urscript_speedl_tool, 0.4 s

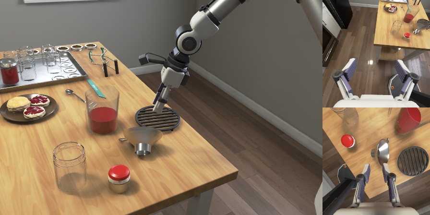R 27 475 811, -30 95 -2, -4 0 100, 33. L -137 340 183, -42 64 64, 83 0 55, 96. Camera 1596, 4 51 86, 100 -8 0

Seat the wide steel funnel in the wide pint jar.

speedl(in_tool([-0.039, 0.034, 0.082, 0.46, 0.15, -0.46]), a=5) # right
rq_move(168) # right
speedl(in_tool([0.001, 0.001, 0.000, 0.00, 0.00, 0.00]), a=5) # left
rq_move(0) # left
